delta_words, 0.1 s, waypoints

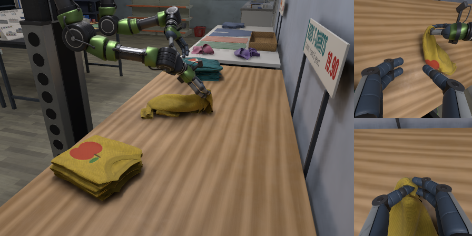R 127 412 1057, 70 71 -9, -12 0 -99, 0, tips 0 -5 140, 12 7 144, -12 8 144. L 24 301 1298, 38 77 -52, -62 -20 -76, 39, tips 0 29 146, 12 -28 147, -12 -28 147. Base. Camera 504, 0 45 89, 100 0 0

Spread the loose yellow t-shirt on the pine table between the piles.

R up 1 away 1 tipaway 0t500520487i500481490m500479489 L right 0 tipaway 0 open 1t500501500i500499500m500500500 B500500500
